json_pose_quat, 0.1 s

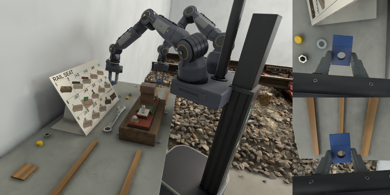R 445 -88 95, 0 1 -100, 80 60 0, 40. L 602 246 95, -5 15 -99, 95 32 0, 40. Base. Camera -324 949 514, 59 -69 -42, -73 -68 8
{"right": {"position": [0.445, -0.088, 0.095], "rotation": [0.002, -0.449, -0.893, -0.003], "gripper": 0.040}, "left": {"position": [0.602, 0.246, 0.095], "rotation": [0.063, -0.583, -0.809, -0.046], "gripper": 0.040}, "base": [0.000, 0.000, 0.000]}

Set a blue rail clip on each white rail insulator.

{"right": {"rotation": [0.002, -0.450, -0.893, -0.003], "gripper": 0.000}, "left": {"position": [0.594, 0.241, 0.114], "rotation": [0.062, -0.642, -0.762, -0.050], "gripper": 0.030}}
